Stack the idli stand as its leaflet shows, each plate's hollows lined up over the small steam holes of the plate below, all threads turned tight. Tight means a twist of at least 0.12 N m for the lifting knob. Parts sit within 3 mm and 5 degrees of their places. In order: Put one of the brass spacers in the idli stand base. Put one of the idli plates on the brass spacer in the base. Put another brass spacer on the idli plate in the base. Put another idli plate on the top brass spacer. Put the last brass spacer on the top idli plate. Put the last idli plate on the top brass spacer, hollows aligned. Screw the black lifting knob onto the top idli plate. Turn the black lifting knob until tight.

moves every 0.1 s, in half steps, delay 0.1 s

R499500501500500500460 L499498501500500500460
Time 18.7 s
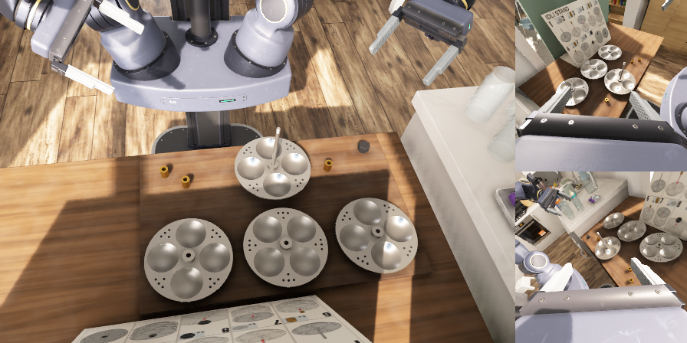C555 R453611383585552490468535412110e395552462 L572616393442558443435509575110e549551470

R496504499499500501460 L493502496500500500460
R491514495499502504460 L484508488501500499460
R481528488499504510500 L465518473503502497460
R473540482499508516500 L446526458505504494460
R465550476499510518500 L431534445508506491465
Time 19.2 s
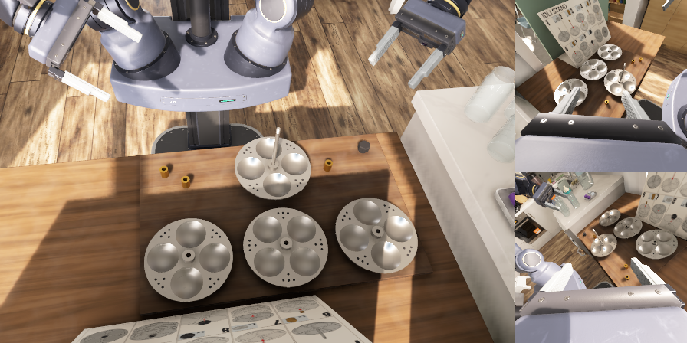C555 R451616381582556488465533412110e395552460 L567619389442559444436509576072e550551470

R462558473499512521500 L423538439510506490500
R461562471498514523460 L419542434511506491500
R460560473498514523460 L419542434511504491500
R460558473498514523468 L420540436510504490500
R461556471499516521500 L420540436507506490500
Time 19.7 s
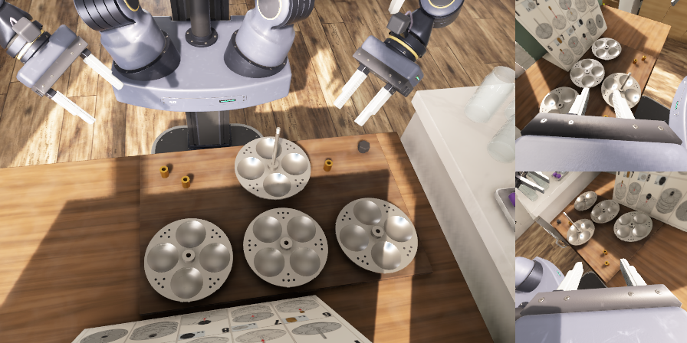C555 R441631374568570479450524417070e395552455 L547630372444569453440506580044e555553465

R462558473501516523500 L422540434507506490500
R461558474502516521500 L422540434508506491500
R461558474501516520500 L419540434510506490500
R461556474499516518500 L420540436510506490500
R460556476502516518500 L420540436508504488500
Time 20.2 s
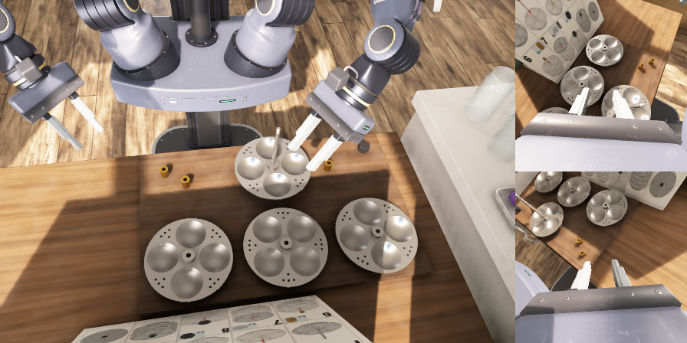C555 R431646366551581471435514425038e395552447 L526641354448577463446504584044e563558448

R458556474502518518500 L423540436507504490500
R460556473502518518500 L422540434507506490500
R461556474502518516500 L422542434507506490500
R463552476503518514500 L420540436507506490500
R465550478502516513500 L422540437507506490500
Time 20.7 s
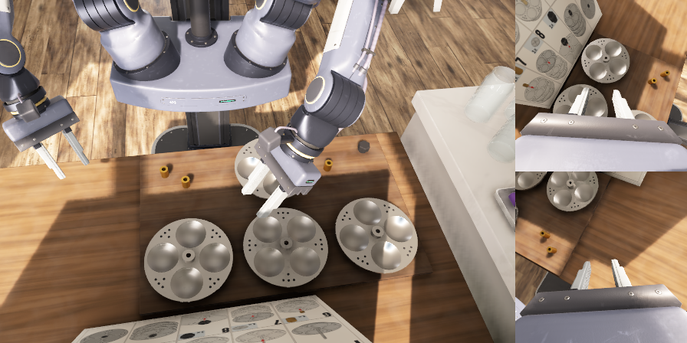C555 R421661359533588466423504436038e395554436 L506652337454584472451502587044e556566422

R471540481502512510500 L422540434508506488500e434550413
R478530488502508507500 L423540436507506490500
R489516495 L426538438505506491500
R496506499500502503500 L430536443505506491500
L442528454504504493500
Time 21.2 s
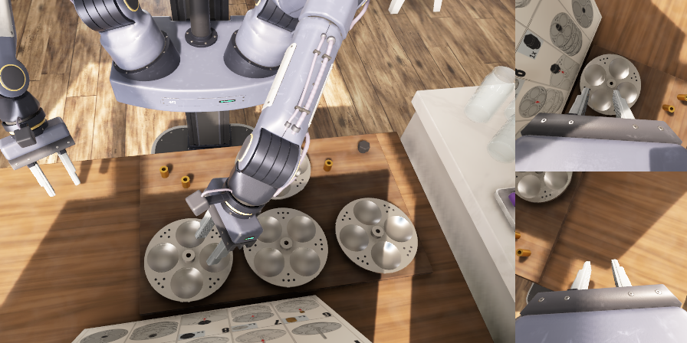C555 R415670355524591465418500443038e396557426 L486663319460590481456500590044e539579400

L462518470501502496500
L484508485
L494502495
hold
hold
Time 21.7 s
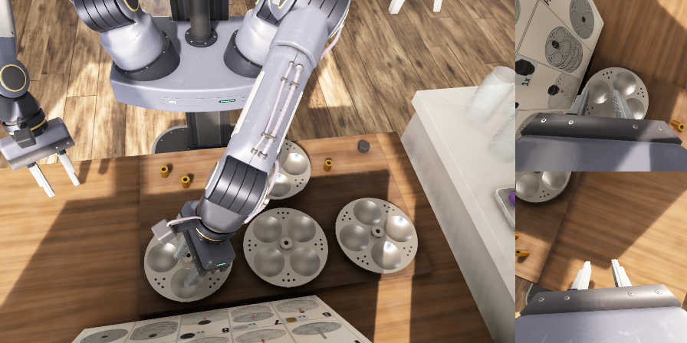C555 R415670355524591465418500443038e397557426 L479666313462591483458500591044e528588393

hold
hold
hold
R502496504 L503496503
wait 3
B500501500
B498508500
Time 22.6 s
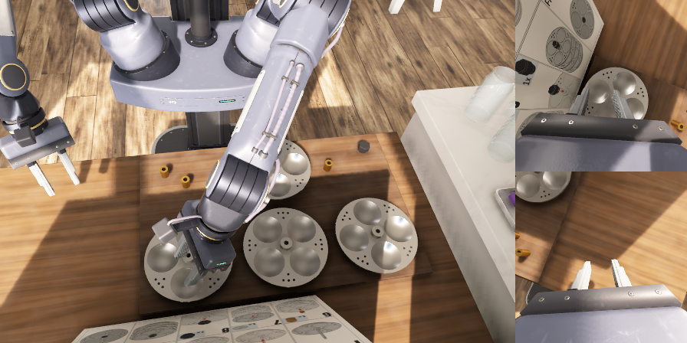C555 R415670355524591465418500443038e397556426 L479666313462591482458500591044e528587393

B494521500
B489536500
L509496505500500500500 B486547500
B484555500
B484558500
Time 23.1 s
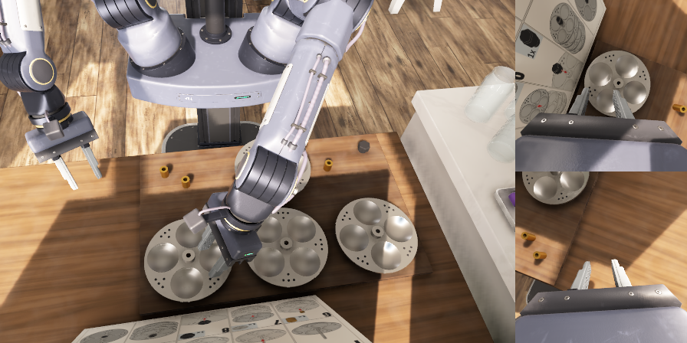C555 R428670360524591465418500443038e410556432 L492666319463591483458500591044e542587398

B484558500
B484555500
R501498501 B487546500
B490535500
B494521500
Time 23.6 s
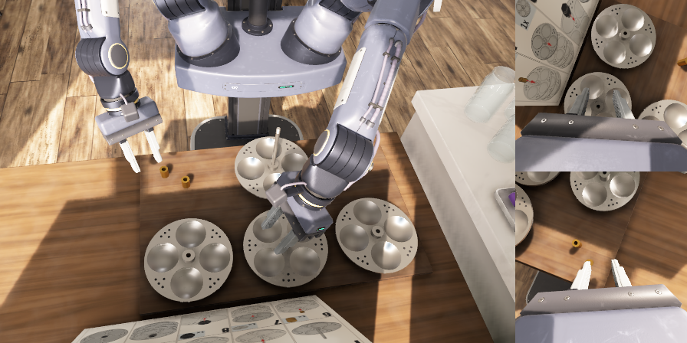C555 R456669371523591465418500443038e437556442 L520666330463591483458500591044e569587409

hold
hold
hold
hold
hold
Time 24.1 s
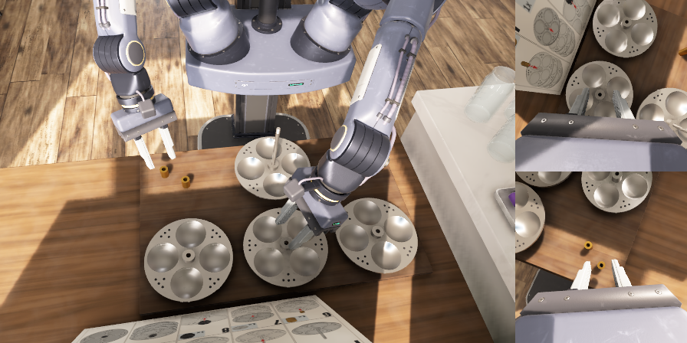C555 R460670373524591465418500443038e442557444 L524666331463591483458500591044e574587411

R501508501
R499522499
R499540501
R499548501
R500540503
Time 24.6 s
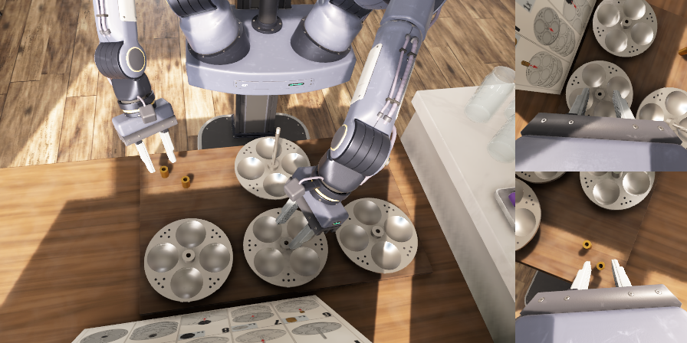C555 R460674373524591465418500443038e441558441 L524666332463591483458500591044e574587411

R501526501
hold
R501502501
hold
R501498501499500499471
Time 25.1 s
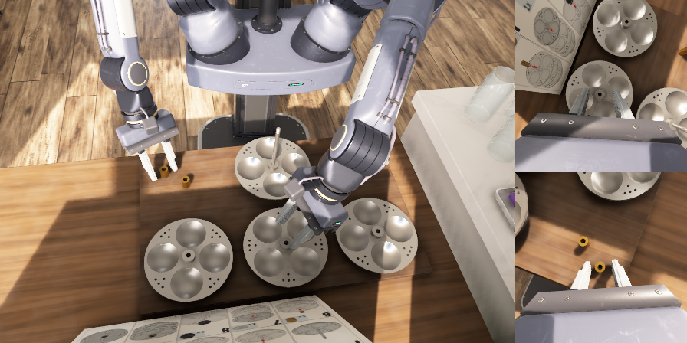C555 R460681373524591465418500443038e439562436 L524666332463591483458500591044e574587411

hold
hold
hold
hold
R500500503
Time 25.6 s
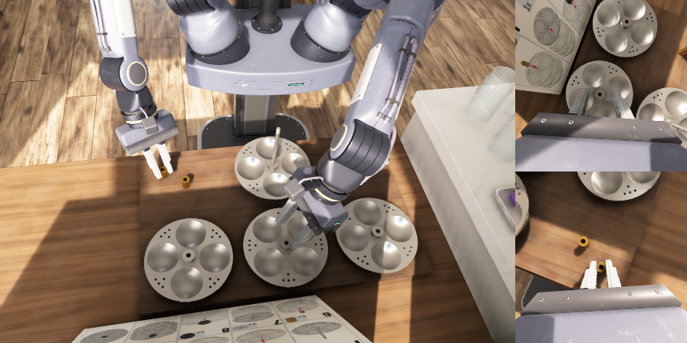C555 R460680373524590465418500443016e439562436 L524666332463591483458500591044e574587411

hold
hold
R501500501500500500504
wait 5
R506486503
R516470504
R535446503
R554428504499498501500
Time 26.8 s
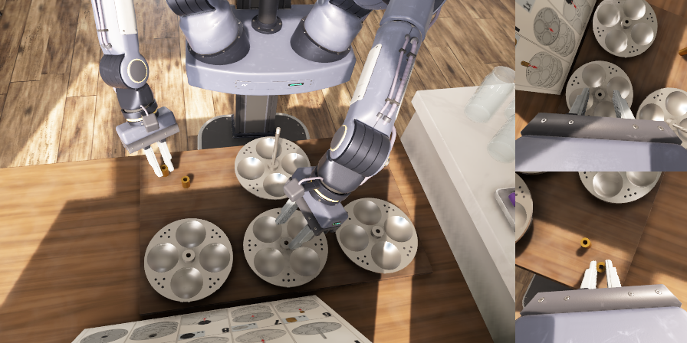C555 R461678373524590465418500443016e440560438 L524666332463591483458500591044e574587411

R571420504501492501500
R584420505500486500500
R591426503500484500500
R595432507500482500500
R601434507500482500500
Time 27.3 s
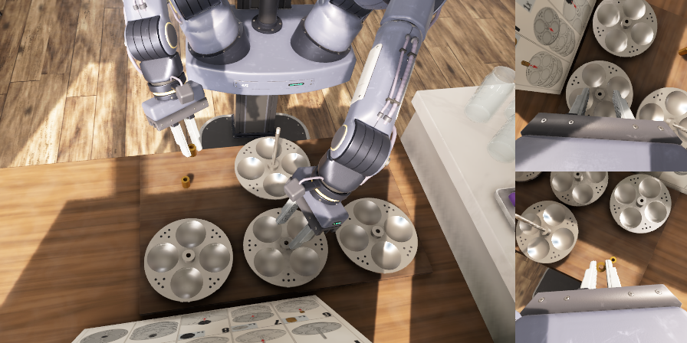C555 R477661374526591467422500438016e450553449 L524666332463591483458500591044e574587411

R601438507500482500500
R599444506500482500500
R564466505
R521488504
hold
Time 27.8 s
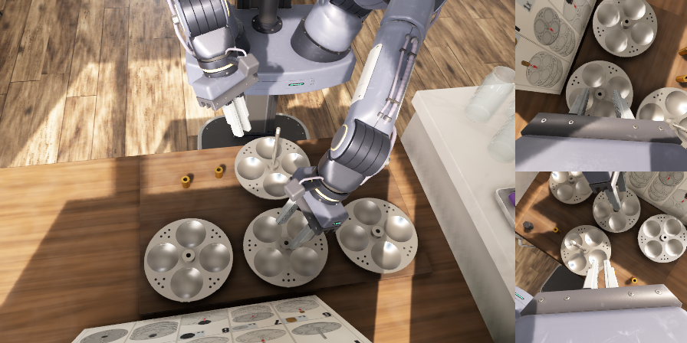C555 R503645375530591471432499426010e455551452 L524666332463591483458500591044e574587411

hold
R496508502500500500528
R490518502500498500500
R480536501500496500500
R472552501500494500500
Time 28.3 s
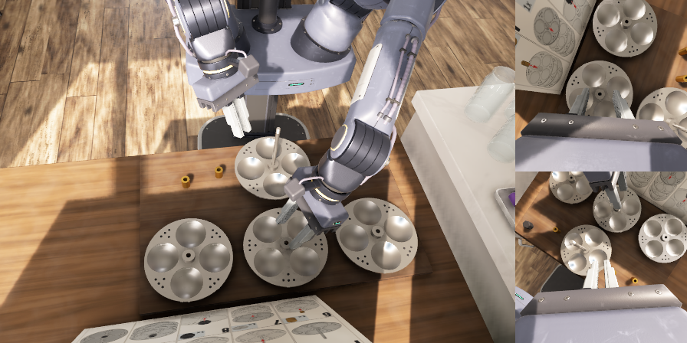C555 R502647375531591472433500426017e455551451 L524666332463591483458500591044e574587411

R465568500500494500500
R462576500499494499500
R463574498499494499500
R469566501500494500500
R482544502
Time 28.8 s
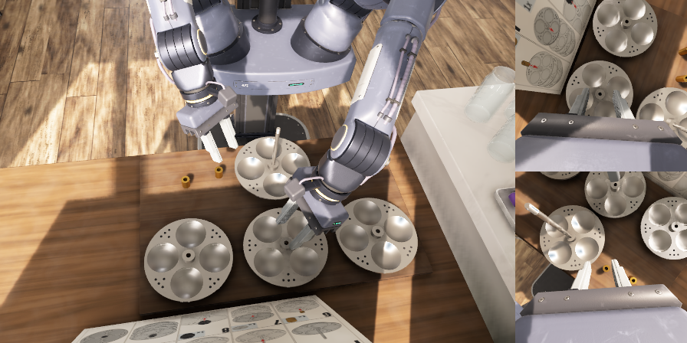C555 R493664374533591473437500422038e453555441 L524666332463591483458500591044e574587411

R490528502
R497512500
R501506501
R501500501
hold
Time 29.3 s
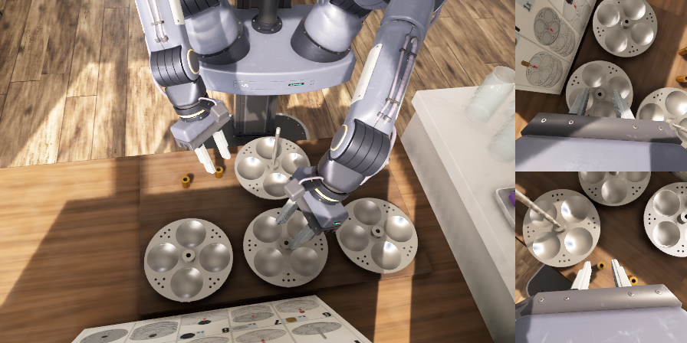C555 R491672374533591474438500421038e452558435 L524666332463591483458500591044e574587411

hold
R501506501
R501516501
R501530501
R500538503
R500532503
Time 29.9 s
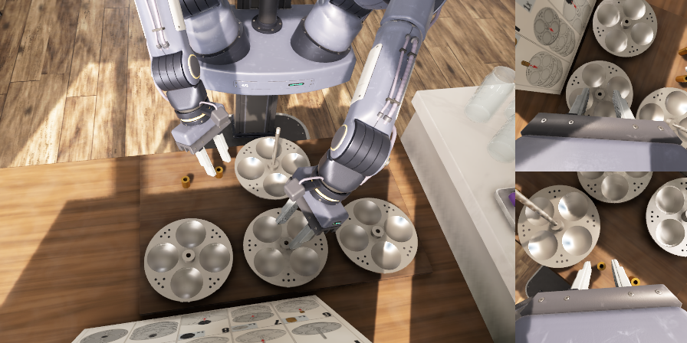C555 R491674374533591474438500422038e452559432 L524666332463591483458500591044e574587411

R501520501499500499500
R501508501
hold
hold
R500498503500500500472
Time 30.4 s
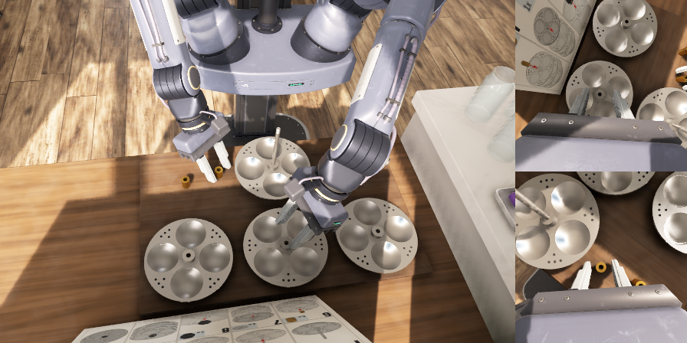C555 R491680374534590473438500422038e450562428 L524666332463591483458500591044e574587411

hold
hold
hold
hold
hold
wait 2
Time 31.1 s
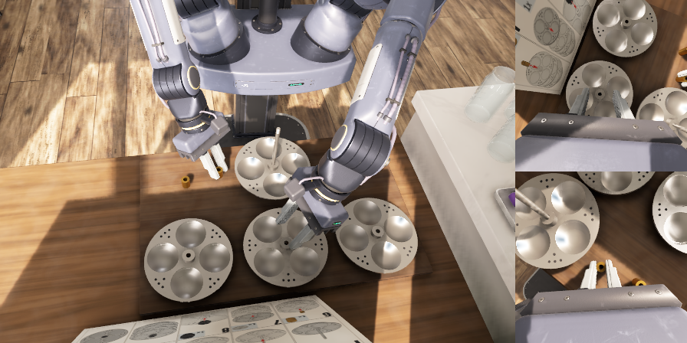C555 R491680374534590474438500422016e450562428 L524666332463591483458500591044e574587411

R501498501500500500493
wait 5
R501486501
R503470503
R510444501
R520422502
R535406503
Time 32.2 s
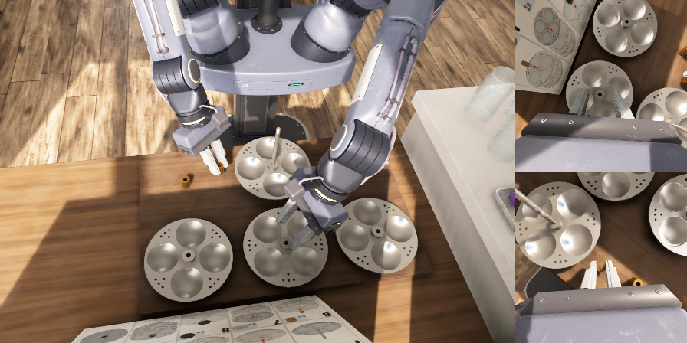C555 R491675374534590474438500422016e452559433 L524666332463591483458500591044e574587411

R547404506
R558404505
R564410505e511484538
R569414505e511490527
R574420506500498500500
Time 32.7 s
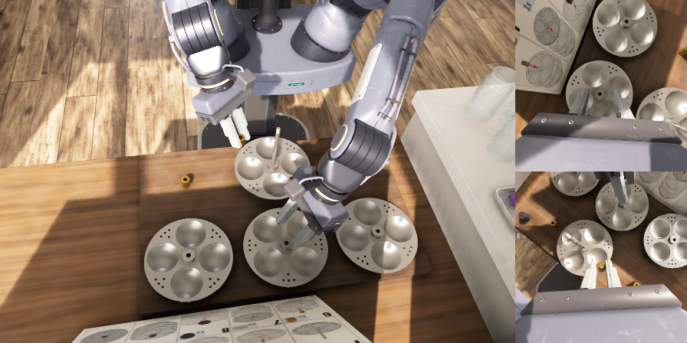C555 R504651375533590474438500422016e456551448 L524666332463591483458500591044e574587411

R569438505
R558458505
R537486505
R518508504
R506514503
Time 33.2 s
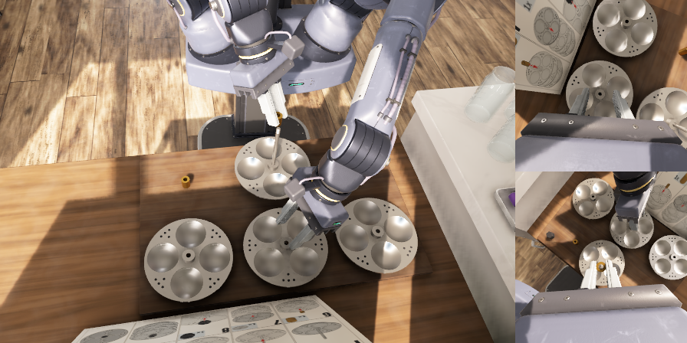C555 R519637376533591474439500421016e461550451 L524666332463591483458500591044e574587411

R501508501
hold
R500502503
hold
hold
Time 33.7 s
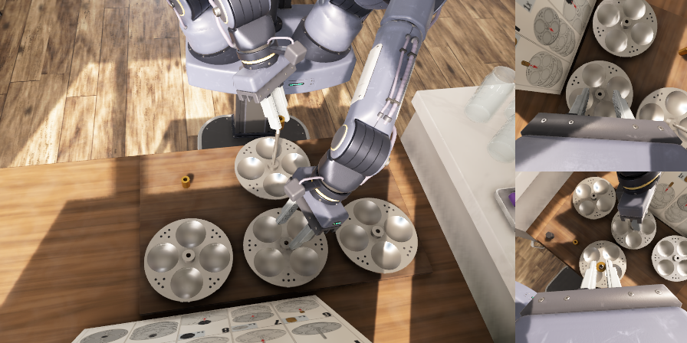C555 R520639376534590474439500421016e462550450 L524666332463591483458500591044e574587411

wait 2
R501500501
R501504501
R500508503
R500510503
R500510503
